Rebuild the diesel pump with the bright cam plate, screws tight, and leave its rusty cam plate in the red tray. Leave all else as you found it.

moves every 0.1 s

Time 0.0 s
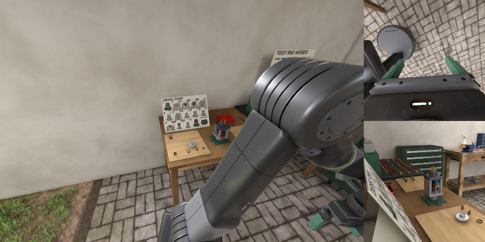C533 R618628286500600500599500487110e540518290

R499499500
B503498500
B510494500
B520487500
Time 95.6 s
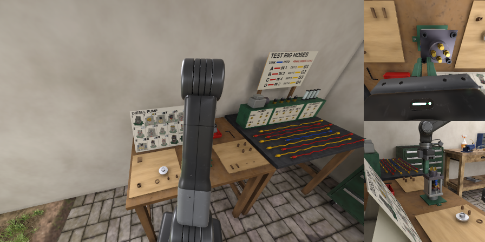C534 R536641397500600500406500467012e513525328

R500500499499496500500
R500500499499477500500
R499500499500457500500
R499500499500448500500
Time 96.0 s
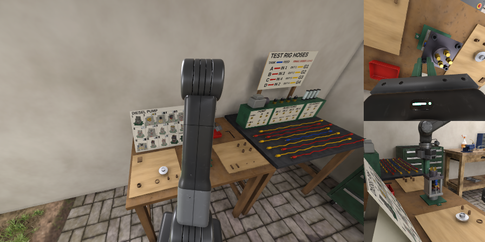C534 R536640398500600500429500429012e513526328

R499500499500446500500
R499500499500446500500
R499500499500446500500
R499500499500446501500
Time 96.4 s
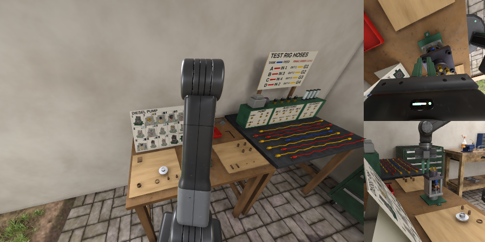C534 R536640398500600500505500400012e512526328

R499500499500446501500
R499500499500447500500
R499500498500447500500
R499500498500446500500
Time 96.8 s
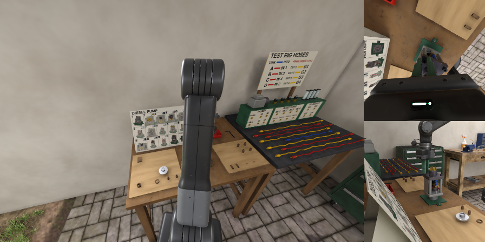C534 R536640398500600500577500436012e512525328

R499500498500446500500
R499500498500446500500
R499500498500446500500
R499500498499446500500
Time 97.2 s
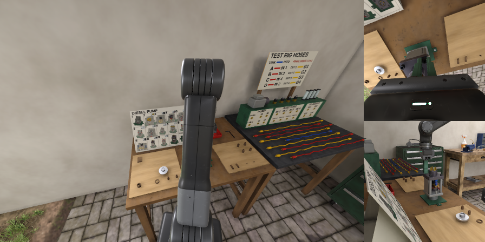C534 R536640398500600500600500504012e512525327

R500500498499446500500
R500500498500447500500
R500500498500447500500
R500500498500446500500
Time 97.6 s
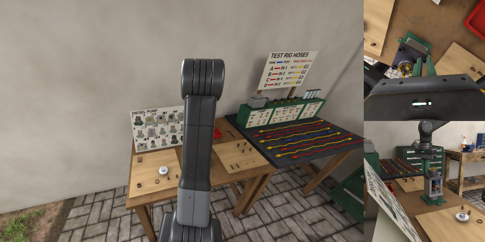C534 R536640398500600500565500576012e513525328

R500500498500446500500
R500500498500446500500
R500500499500446500500
R500500499500447500500
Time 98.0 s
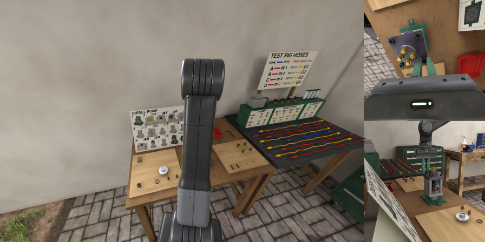C533 R537635400500600500488500599012e513520331

R500500499500447500500
R500500499500446500500
R500500499500450500515
R500500499500469500507
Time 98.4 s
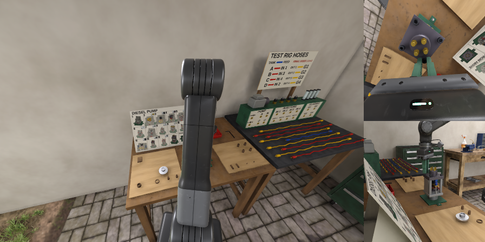C533 R537635400500600500420500560012e513520331

hold
hold
R500500499500500500500
hold
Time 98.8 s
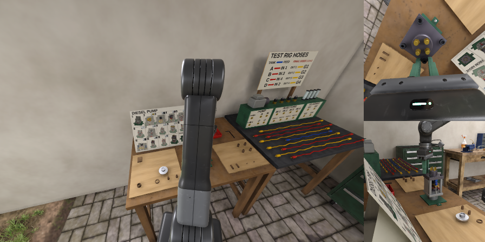C534 R536640397500600500415500552019e513526328

R500499499500504500500
R500499499500523500500
R500499499501543500500
R500499499500552499500
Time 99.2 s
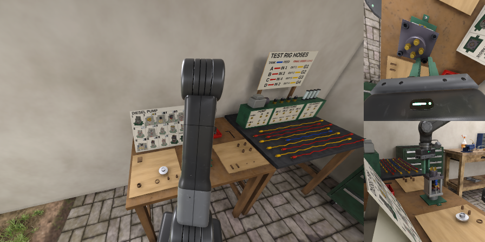C534 R536640397500600500446500584019e513525328

R499499499500554500500
R499500499500554500500
R500499499500554500500
R500499499500554500500
